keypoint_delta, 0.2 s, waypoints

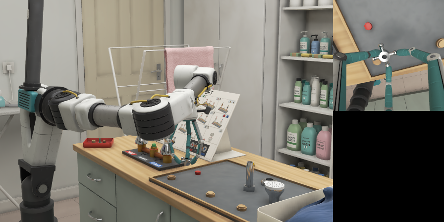R 65 465 1574, 0 100 0, -19 0 -98, 41, tips 0 -27 198, 23 14 199, -22 14 199. Base. Camera 1430, 0 18 98, 100 1 0

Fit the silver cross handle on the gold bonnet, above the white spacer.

R473450558496501485502501514t500513496i483490494m517489494 B500500500
